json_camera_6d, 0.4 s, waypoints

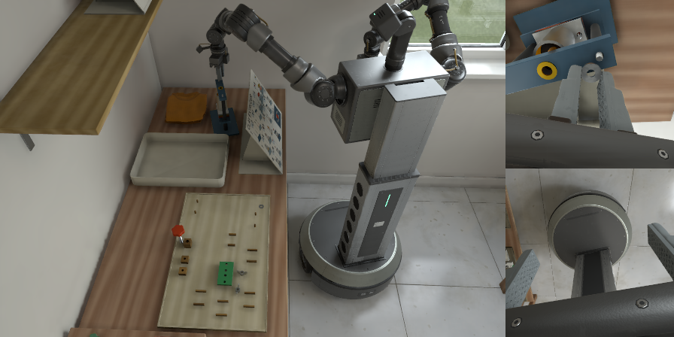R 537 -431 1848, 2 68 73, 98 -16 12, 110. L -148 -429 1794, 2 68 73, 32 -70 64, 18. Base. Camera 2063, -2 -68 -73
{"right": {"position": [0.537, -0.431, 1.848], "rotation": [-0.198, -0.714, 0.672, 0.980, -0.159, 0.120], "gripper": 0.110}, "left": {"position": [-0.148, -0.429, 1.794], "rotation": [-0.947, -0.221, 0.234, 0.321, -0.698, 0.640], "gripper": 0.018}, "base": [0.000, 0.000, 0.000]}

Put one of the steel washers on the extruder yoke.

{"right": {"position": [0.537, -0.431, 1.847], "rotation": [-0.198, -0.714, 0.671, 0.980, -0.159, 0.120], "gripper": 0.110}, "left": {"position": [-0.148, -0.427, 1.795], "rotation": [-0.949, -0.217, 0.231, 0.316, -0.701, 0.640], "gripper": 0.015}, "base": [0.000, 0.000, 0.000]}
